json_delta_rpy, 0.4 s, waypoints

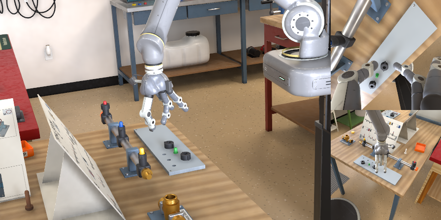R 487 -217 98, 0 -1 -100, -75 -66 0, 40, tips 0 -33 176, 30 122 159, 0 31 178, -30 125 157. Base. Camera 786 1535 735, -17 -93 -32, -98 21 -7

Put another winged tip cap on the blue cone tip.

{"arm": {"position": {"x": -25.1, "y": 36.0, "z": -40.3}, "rotation": {"roll": 0.2, "pitch": 0.0, "yaw": 28.7}, "thumb": {"thumb_x": 0.0, "thumb_y": 0.4, "thumb_z": -0.1}, "index": {"index_x": 0.0, "index_y": 3.5, "index_z": -3.4}, "middle": {"middle_x": 0.0, "middle_y": 0.1, "middle_z": 0.0}, "ring": {"ring_x": 0.0, "ring_y": 0.0, "ring_z": 0.3}}, "base": {"forward": -0.1, "left": 0.0, "turn_left": 0.0}}
